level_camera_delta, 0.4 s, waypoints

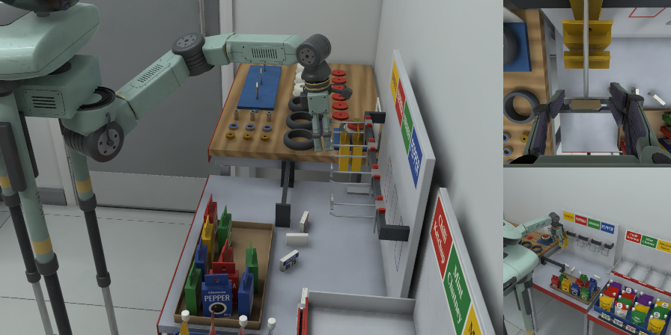R 192 701 1291, 16 99 -1, -12 1 -99, 74. Base. Camera 918, 0 52 85, 100 0 0

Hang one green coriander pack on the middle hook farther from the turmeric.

R368521416501500508500 B500500500
